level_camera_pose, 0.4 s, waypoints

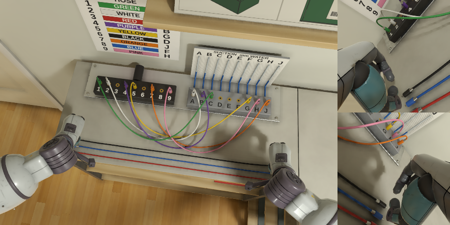R 383 1031 186, 34 94 -5, 15 0 99, 3, tips 24 42 133, 26 76 135, 9 54 93. L -361 1028 292, -34 94 4, -13 -1 -99, 4, tips 24 -41 133, 27 -75 135, 9 -55 92. Base. Camera 1094, -1 94 35, 100 1 0
R596758296534594495515500599003t500500500i500500500m500500500 L410757323466594504487499401004t500500500i500500500m500500500 B500500500

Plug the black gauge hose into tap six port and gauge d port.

R595762297535593497513499599003t500499499i500501500 L411761323465594504487499401004t500501500
